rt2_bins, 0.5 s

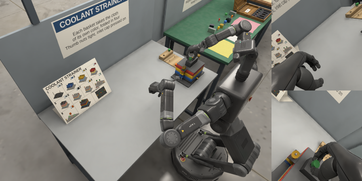R 410 -143 211, 0 0 -100, 99 14 0, 16, tips 15 31 124, 23 60 125, 6 62 125, -10 43 56, -22 42 51. L 397 281 163, -1 -9 -100, -99 17 0, 28, tips 15 -25 124, 24 -68 125, 6 -69 125, -10 -40 66, -22 -39 59. Base. Camera -93 1021 1188, 45 -48 -75, -73 -68 0

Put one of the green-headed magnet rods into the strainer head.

0 128 128 124 128 128 128 254 127 128 128 128 128 128 128 128 128 128 128 128 128 128 128 128 128 128 128 128 128 179 128 128 128 128 128 128 128 128 128 128 128 128 128 128 128 128 128 128
